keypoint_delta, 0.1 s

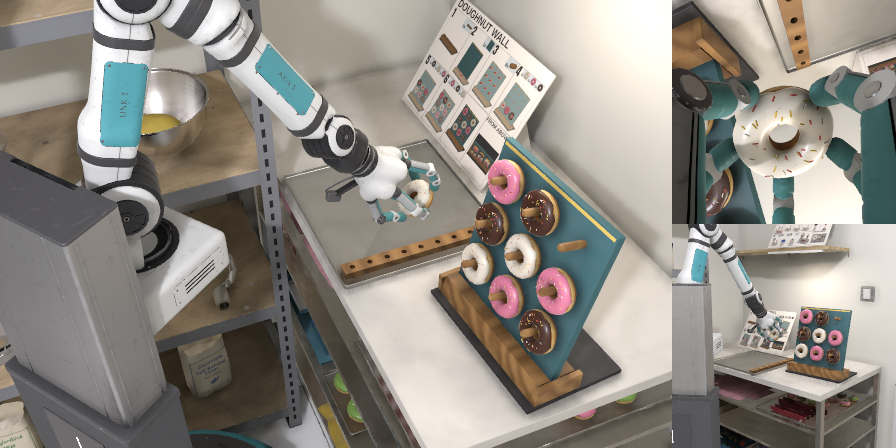R 111 945 1149, 59 76 29, 56 -64 53, 68, tips 0 -41 147, 40 -13 146, 25 34 147, -26 34 147, -41 -13 147. Base. Camera 1146, -2 66 75, 100 3 0

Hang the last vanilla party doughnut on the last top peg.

R517488452531479514505488494t500502500i498501500m498497499r502498499l503501499 B500500500
